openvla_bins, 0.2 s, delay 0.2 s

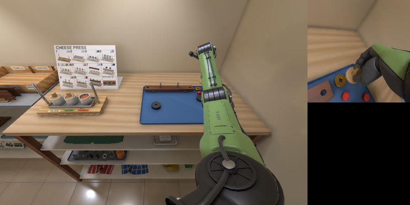R 337 -163 770, 1 76 66, 81 -39 44, 14, tips 15 31 124, 24 61 125, 6 61 125, -10 40 60. Base. Head -38 41. Camera 1352, 0 -75 -66

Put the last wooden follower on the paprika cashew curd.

86 123 120 125 109 112 1 128 128 128 128 128 128 128 128 128 128 128 128 128 128 128 128 128
